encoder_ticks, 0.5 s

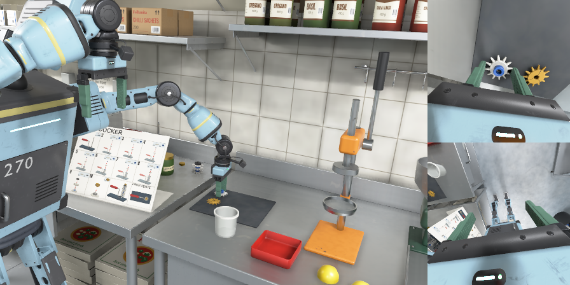R joints 136 13 -79 72 -63 115 -112, 429 -52 491, 0 0 -100, 0 -100 0, 110. L joints -55 137 -4 63 -15 43 154, 457 610 20, 0 1 -100, 8 -100 -1, 55. Torso joints 491. Base. Camera 1030 -730 684, -40 87 -29, 90 43 5
3598,2190,1152,2862,1328,3359,779,110,1422,3604,2001,2765,1873,2539,3798,55,491,0,0,2048

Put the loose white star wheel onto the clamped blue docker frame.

3598,2191,1152,2863,1329,3359,779,110,1483,3609,1969,2795,1865,2555,3804,46,491,0,0,2048
